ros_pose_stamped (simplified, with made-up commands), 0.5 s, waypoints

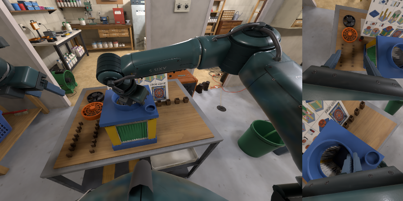R 443 16 253, 40 -28 -87, -54 -84 2, 6. L 423 320 330, 54 -2 -84, -1 -100 2, 70. Base. Head -4 41. Camera 113 -6 549, 75 -5 -66, -7 -100 0
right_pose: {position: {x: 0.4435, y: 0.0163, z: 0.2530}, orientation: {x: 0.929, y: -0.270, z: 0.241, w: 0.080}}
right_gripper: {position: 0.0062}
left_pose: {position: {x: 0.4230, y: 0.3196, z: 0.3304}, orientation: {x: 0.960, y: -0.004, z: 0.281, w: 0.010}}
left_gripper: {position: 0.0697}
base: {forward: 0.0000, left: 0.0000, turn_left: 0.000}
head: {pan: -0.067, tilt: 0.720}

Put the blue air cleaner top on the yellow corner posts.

right_pose: {position: {x: 0.4459, y: 0.0141, z: 0.2386}, orientation: {x: 0.925, y: -0.280, z: 0.247, w: 0.072}}
right_gripper: {position: 0.0000}
left_pose: {position: {x: 0.4230, y: 0.3194, z: 0.3303}, orientation: {x: 0.960, y: -0.004, z: 0.281, w: 0.010}}
base: {forward: 0.0000, left: 0.0001, turn_left: 0.000}
